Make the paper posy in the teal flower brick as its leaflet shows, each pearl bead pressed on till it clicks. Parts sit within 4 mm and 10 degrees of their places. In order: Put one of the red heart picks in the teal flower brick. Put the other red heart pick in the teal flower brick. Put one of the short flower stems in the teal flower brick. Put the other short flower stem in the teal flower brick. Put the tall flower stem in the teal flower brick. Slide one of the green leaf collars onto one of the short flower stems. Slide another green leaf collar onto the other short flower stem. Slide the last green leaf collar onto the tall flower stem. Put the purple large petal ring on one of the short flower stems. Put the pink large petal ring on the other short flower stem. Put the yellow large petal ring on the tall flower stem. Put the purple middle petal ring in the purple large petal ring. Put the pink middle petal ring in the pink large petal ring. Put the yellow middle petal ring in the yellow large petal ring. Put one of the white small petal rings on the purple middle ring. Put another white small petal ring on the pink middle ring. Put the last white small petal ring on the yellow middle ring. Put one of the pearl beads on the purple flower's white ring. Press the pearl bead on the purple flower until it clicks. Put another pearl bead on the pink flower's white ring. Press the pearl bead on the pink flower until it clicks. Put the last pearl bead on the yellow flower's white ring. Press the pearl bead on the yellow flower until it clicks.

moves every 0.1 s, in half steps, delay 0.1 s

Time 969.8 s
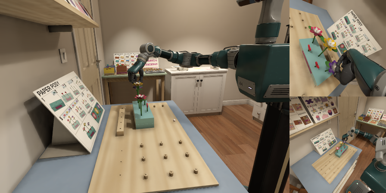C519 R485556471500600500425500434000t518540607i519553608m506543574r490540566l479539560e572529525

R502512497t500503497i501495497m500500497r500500497l501500497
R504516498t501505497i502493497
R503518499t502513492i503487492m500500497r500500497
R503522499t503520487i503482487m500500497r500500497l500500497
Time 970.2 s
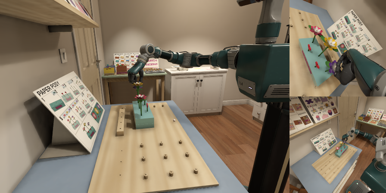C519 R485557471500600500425500434000t518540605i521551607m506543571r490540564l479539557e572530525

R503526499t503521486i503481486m500500497
R503528499i504482487m500500497r500500497l500500498
R503528499m500500497r500500497l501501498
Rt504520487m500500497l501501498
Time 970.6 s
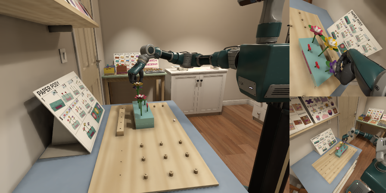C519 R485558471499600500425499434000t517541605i520550606m506543568r490540561l479539555e572530525

R503520499m500500497r500501497l500501498
R503512499m500501498
R503504499m500501498r499501498l500501499
R502500497r499501499l500501499
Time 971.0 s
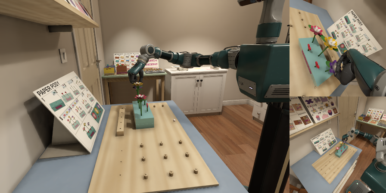C519 R485558471500600500425500434000t517541605i520550606m506544564r491541557l479540552e572530525

Rm500501499
R505500496r500501499l500501499
Rr500502499
hold
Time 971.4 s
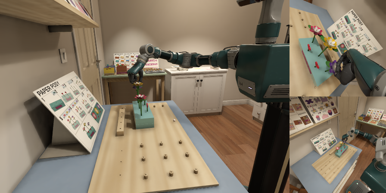C519 R485557471500600500425500434000t517541605i520550607m506545563r490542556l478541551e572530525

Rt504521486
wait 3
R504500498
R504498498
R501494498
R501492498t504520486
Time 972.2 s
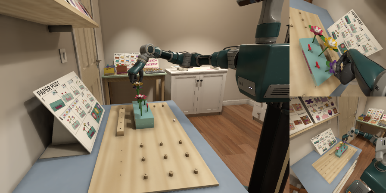C519 R485557471501600500425500434000t517541606i519551607m506545563r490543556l478542551e572529525

R502486497t502512492i502490492m500500502r500499502l501499502
R504486498t501499499i500503498m500497506r500499505l501498505
R502490497t500491500i498511500m500500507r500498509l501497506
Ri498510501m500500506r500498507l500499506
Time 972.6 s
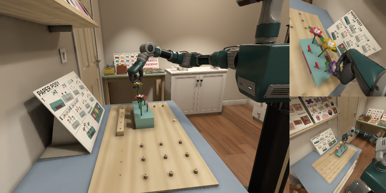C519 R485555471500600500425500434000t517542605i520551607m506544565r490542558l479541553e572529525

Rt500493501m500500503
Rm500500502r500500502l500500502
R504494498m500500502r500500501
R504480498m500500502
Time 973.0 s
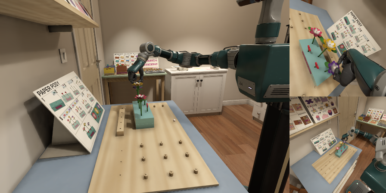C519 R485555471500600500425500434004t517533606i518561608m506543571r490541565l479539559e571529525

R509462493500498500500t500496500i499504500m500500502
R520448482500494500500
R540446468502488501500m500500501e506476506
R562462451500484500500i500501500
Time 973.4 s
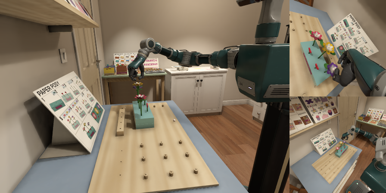C519 R488546468500600500427500432010t517529606i517565608m506544574r490540566l479539559e571525525

R578486440500484500500
R583512436500484500500
R583532436500484500500
R579546438498482499500
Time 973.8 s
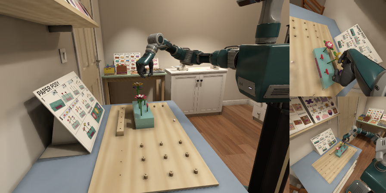C519 R502544458500600501435500424010t517529606i518565608m506543574r490540566l479539559e574525527

R575556442498482499500
R570566446500482500500
R566574449501484498500
R561580453499484497500e512526503
